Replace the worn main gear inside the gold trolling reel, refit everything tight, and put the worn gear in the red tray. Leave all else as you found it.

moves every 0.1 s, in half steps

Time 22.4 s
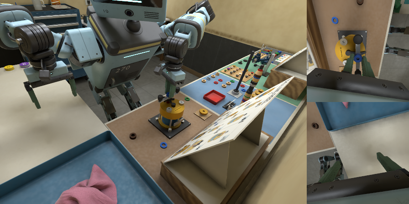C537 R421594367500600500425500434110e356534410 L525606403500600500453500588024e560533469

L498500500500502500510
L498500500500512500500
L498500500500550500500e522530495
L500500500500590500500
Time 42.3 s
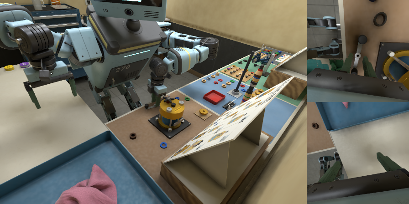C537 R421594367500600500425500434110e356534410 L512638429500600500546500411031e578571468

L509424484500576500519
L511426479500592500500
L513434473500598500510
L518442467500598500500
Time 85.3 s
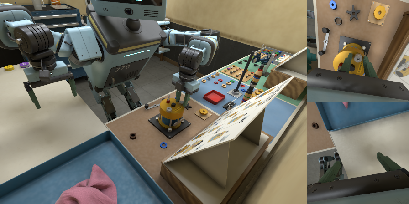C537 R421595367500600500425500434110e356533410 L540616401500600500557500418033e577563469

L500500500500610500500
L502500500498610500500e504504502
L500500500500610502500
L500500500500610500500
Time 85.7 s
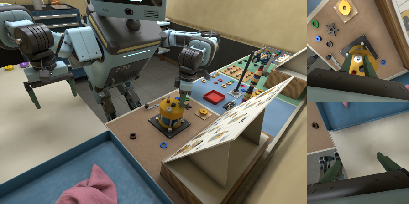C537 R421595367500600500425500434110e356534410 L540616401500600500488500401033e577565469

L500500500500608500500
L500500500500610500500
L500500500500610500500
L498500500500610500500e500502500
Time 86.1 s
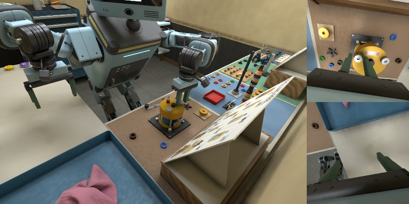C537 R421594367500600500425500434110e356534410 L540615401500600500413500451033e578567468

L498500500500608500500
L500500500500602500480
L500502500500564500500
L502500500500524500500
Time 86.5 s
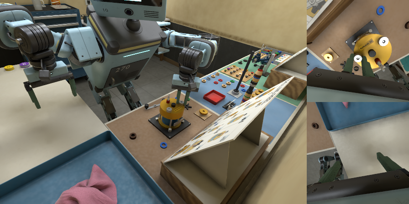C537 R421594367500600500425500434110e356534410 L540616401500600500402500518023e578568468

hold
L498500500500490500500
L498500500500452500500
L498500500500412500500
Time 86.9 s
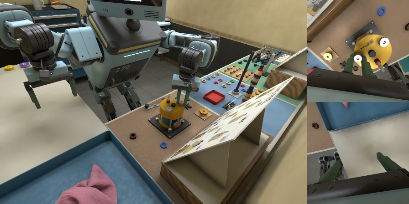C537 R421594367500600500425500434110e356534410 L540616401500600500400500504023e578568468

L500500500500394500500e500488502
L500500500500390500500
L500500500500390500500
L500500500500390500500
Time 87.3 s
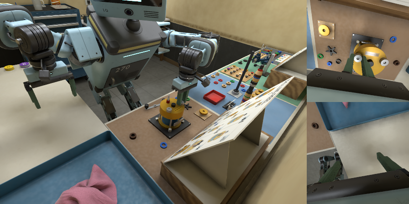C537 R421594367500600500425500434110e356534410 L540615401500600500429500429023e578566468

L500500500502390500500
L500500500502390500500
L500500502500392500500e500486502
L500500502500392500500
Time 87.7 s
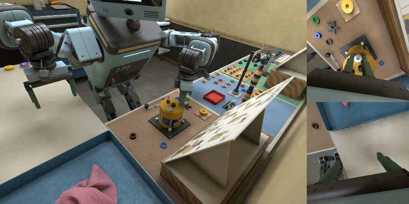C537 R421594367500600500425500434110e356534410 L540615401500600500505500400023e577564469

L500500502502390500500
L500500502502390500500
L500500502502390500500e498482504
L500500504502390500500
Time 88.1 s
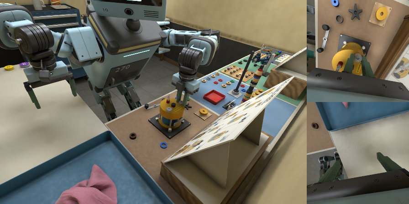C537 R421595367500600500425500434110e356534410 L540615401500600499578500437023e577561469

L500500504502390500500
L500500504502392500500
L500500504502390500500
L498500504502390500500
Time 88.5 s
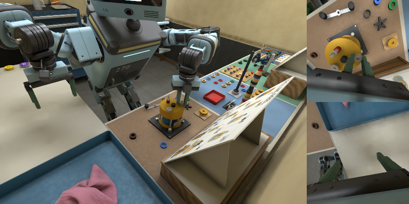C537 R421595367500600500425500434110e356534410 L540615401500600499599500516023e576559469

L498500504502392502500
L498500504502392502500e494482500
L498500504502390502500
L498500504502390500500
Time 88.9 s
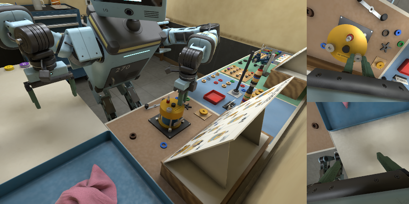C537 R421595367500600500425500434110e356534410 L541615401500600499555500584022e576555470

L498500504502390500500
L496500502502392500500
L496500502502392500500
L496500502502398500500e490476501
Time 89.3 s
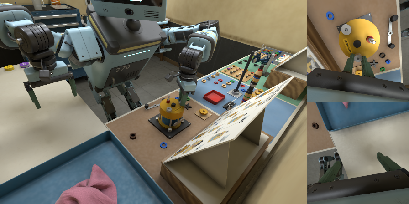C537 R421594367500600500425500434110e356534410 L541615401500600500474501597022e574552470

L496500502500436502500
hold
hold
hold
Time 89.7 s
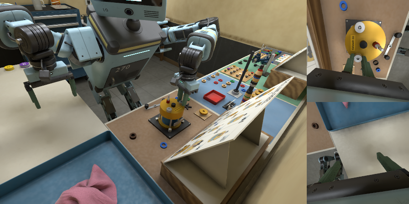C537 R421595367500600500425500434110e356534410 L541615401500600499448501586022e574549470

L496500502502502500510
L496500502502512500500
L498500500500550502500
L500500500500590502500
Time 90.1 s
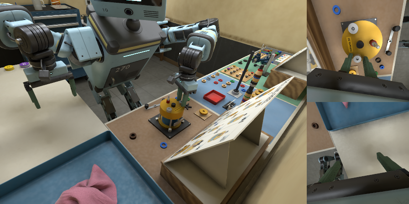C537 R421594367500600500425500434110e356534410 L540615401500600500463500593032e574550470

L502500500500606500500
L500500500498608500500
L500500500498610500500
L500500500500610500500e502510498
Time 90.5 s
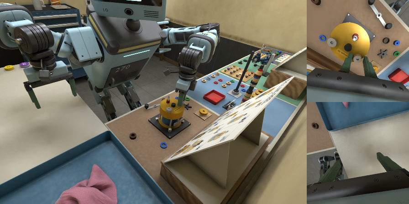C537 R421594367500600500425500434110e356534410 L540615401500600500552500585032e576555470

L500500500500610500500
L500500500500608500500
L500500500500608500500
L502500500500610500500
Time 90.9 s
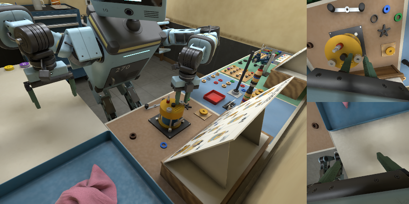C537 R421594367500600500425500434110e356534410 L540615401500600500598500519032e576558469

L500500500500610500500
L500500500500610500500e502508500
L498500500500610502500
L500500500500608500500
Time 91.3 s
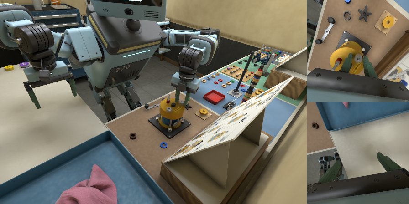C537 R421594367500600500425500434110e356534410 L540615401500600500580500440032e577561469

L502500500498608500500
L500500500498610500500
L500502500500610500500e500508498
L500500498500608500500
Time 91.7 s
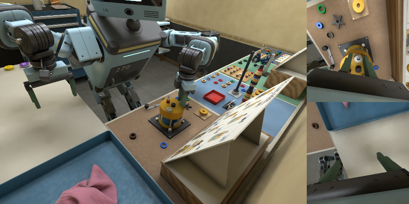C537 R421594367500600500425500434110e356534410 L540615401500600500519500402032e577564469

L500500500500610500500
L500500500500610500500
L500500500500608500500
L500500500500608500500e498504496
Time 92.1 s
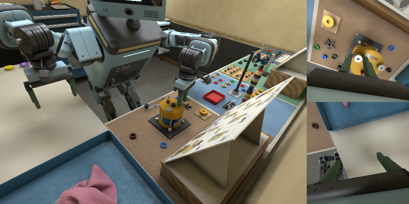C537 R421595367500600500425500434110e356534410 L540615401500600500432500426032e578566469

L498500500500610500500
L500500500500610500500
L500500500500610500500
L500500500500602500480
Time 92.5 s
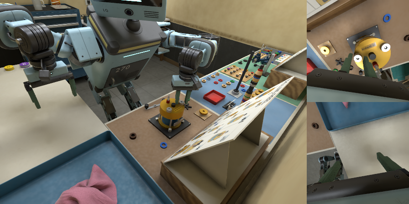C537 R421594367500600500425500434110e356534410 L540615401500600500400500501032e578568468

L500500500500564500500
L500500500500524500500
L498500500500504500500
L498500500500490500500e500492502
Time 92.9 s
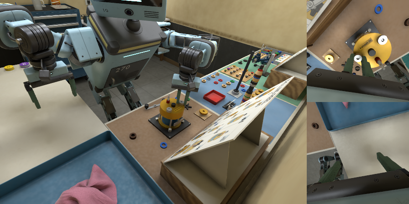C537 R421594367500600500425500434110e356534410 L540615401500600500402500519023e578569468

L498500500500450500500e500492502
L498500500500410500500
L500500500500394500500
L500500500500390500500
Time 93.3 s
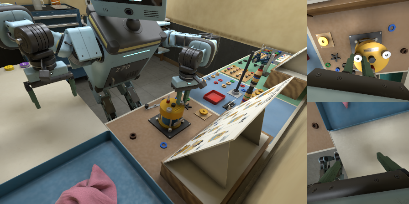C537 R421595367500600500425500434110e356534410 L540615401500600500407500464023e578567468

L500500500500390500500e500488502
L500500500500390500500
L500500500502390500500
L500500500502390500500
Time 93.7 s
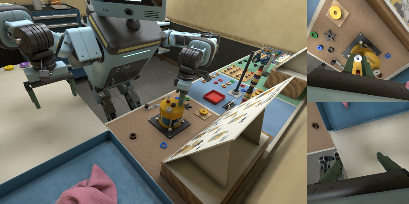C537 R421594367500600500425500434110e356534410 L540615401500600500474500403023e577565468

L502500502500392500500e500486500
L502500502500390500500
L502500502502390500500
L502500502502392500500
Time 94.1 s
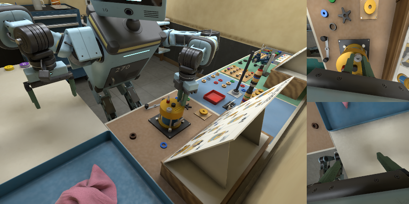C537 R421595367500600500425500434110e356534410 L540615401500600499554500416023e577563469

L500500502502390500500
L500500504502390500500e496484500
L500500504502390500500
L500500504502390500500
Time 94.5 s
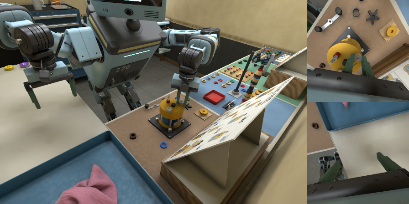C537 R421595367500600500425500434110e356534410 L540615401500600499599500484023e577560469

L500500504502390500500
L500500504502390500500
L498500504502390502500e496482502
L498500504502390502500
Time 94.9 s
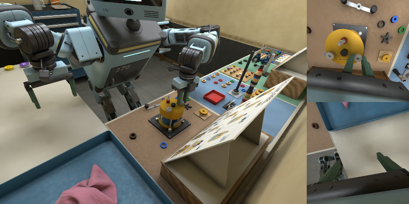C537 R421594367500600500425500434110e356534410 L540615401500600499578500563023e576557469

L498500504502392502500
L498500504502390500500
L496500504502390500500
L496500504500392502500e492476502
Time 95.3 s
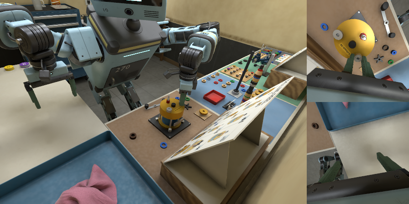C537 R421595367500600500425500434110e356534410 L541615401500600499505501600023e575554470

L496500502500390502500
L496500502502398500500
L496500502502438500500
L496500502500478502500
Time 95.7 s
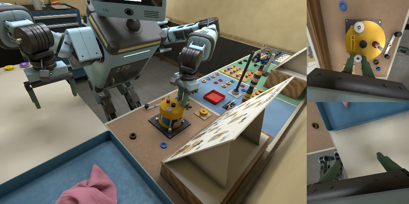C537 R421594367500600500425500434110e356534410 L541615401500600500449501586023e573550470

hold
hold
L496500500502504500510
L496500500502512500500
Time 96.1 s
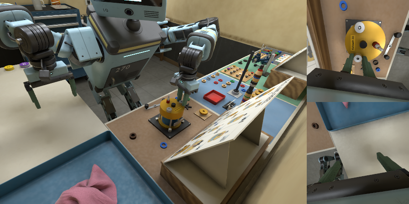C537 R421594367500600500425500434110e356534410 L540615401501600500449500586032e573549470

L498500500500548502500
L500500500500584502500
L502500500500600500500
L500500500500602500500
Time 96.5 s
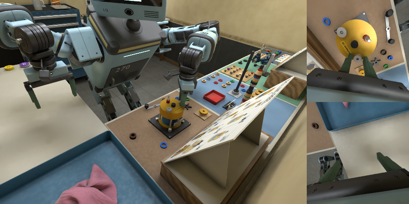C537 R421594367500600500425500434110e356534410 L540615401500600500509500600033e575553470

L500500500500602500500
L500500500500602500500
L500500500498602500500e504510500
L500500500500602500500
